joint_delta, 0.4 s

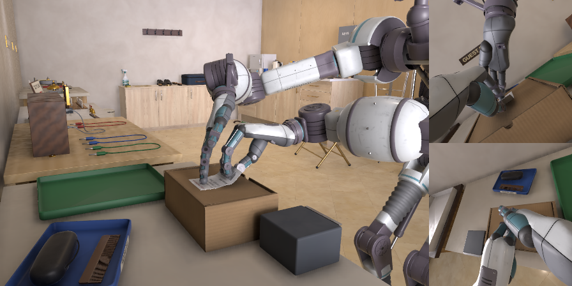R joints 96 37 -65 94 86 -63 78, 777 24 175, -36 76 -54, 84 1 -54, 34, tips 72 128 92, 37 177 120, 14 188 127. L joints 98 37 -87 113 -6 -68 85, 817 4 126, 62 -5 -79, -78 13 -62, 0, tips 21 -48 154, 30 -67 154, 5 -65 155. Torso joints 395. Base. Camera 1246 721 387, -46 -86 -23, -88 47 0

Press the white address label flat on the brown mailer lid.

R498492501477529483491501i500500500m483502497 L501500502502504499497502t500503500i500497500m500497500 B500500500
